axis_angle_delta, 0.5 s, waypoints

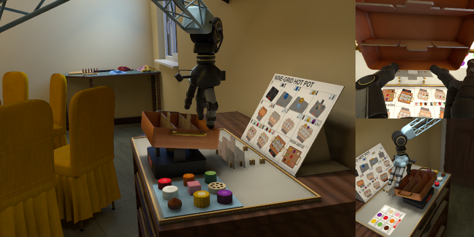R 804 -25 164, -2 4 -100, 22 97 4, 81, tips 0 -53 176, 30 124 157, 0 51 178, -30 124 157. Camera 254 -1009 424, 40 89 -23, 90 -42 -4

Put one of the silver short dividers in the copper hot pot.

position: 6.2 -1.6 -2.6; rotation: -0.28 -0.94 -0.21 1.3; gripper: 8.2; thumb: 0.0 0.0 0.0; index: 0.0 0.0 0.0; middle: 0.0 0.1 0.0; ring: 0.0 0.0 0.0
